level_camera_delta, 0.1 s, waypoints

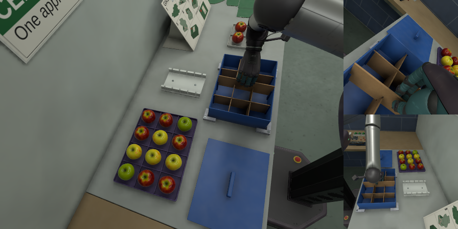R 248 678 514, -1 100 -4, -24 -4 -97, 0, tips 15 39 124, 21 54 126, 4 53 125, -13 51 121, -28 51 109. Base. Camera 770, -11 87 49, 99 13 0

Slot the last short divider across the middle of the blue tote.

R500534500t501506499i500495498m500498499r500499499l500499500 B500500500
